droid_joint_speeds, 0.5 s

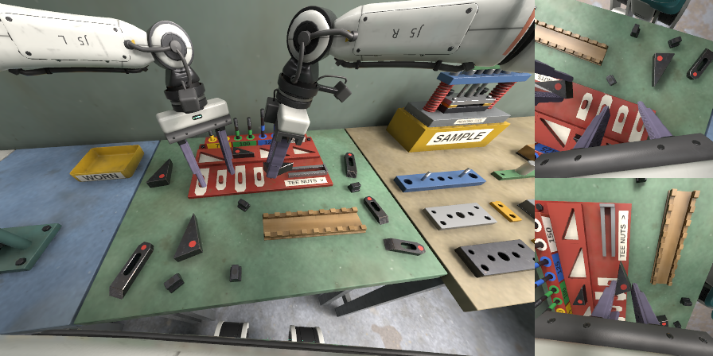R joints 114 16 -106 87 -60 73 -28, 463 9 87, -2 21 -98, -100 -5 1, 35. L joints 118 34 -116 93 -56 80 86, 447 146 68, -16 -13 -98, -59 80 -1, 65. Torso joints 276. Base. Head 3 48. Camera 149 4 393, 67 3 -74, 5 -100 0

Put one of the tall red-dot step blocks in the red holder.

[-0.19, -0.05, -0.10, -0.82, -0.03, 0.11, -0.10, 1.00, 0.12, 0.35, 0.12, 0.93, -0.13, 0.07, -0.41, 0.50, 0.000, 0.000, 0.000, 0.000, 0.00, 0.00]
